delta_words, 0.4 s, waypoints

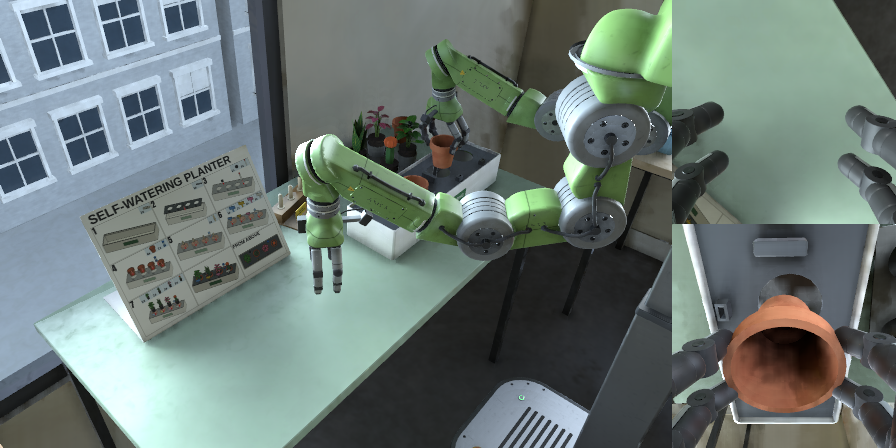R 297 760 1350, 14 98 12, -73 2 68, 61, tips 19 -38 146, 18 39 146, -18 38 146, -18 -38 146. L -24 745 813, 0 100 0, 11 0 -99, 78, tips 18 47 146, 18 -47 147, -18 -47 147, -18 47 147. Base. Camera 1744, 0 61 79, 100 0 0

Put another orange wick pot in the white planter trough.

R left 5 down 11 away 1 tipleft 1 close 15t499529492i500457485m500458485r500542485 L right 1 near 1 close 1i500500500m500500500r500500500 B500500500
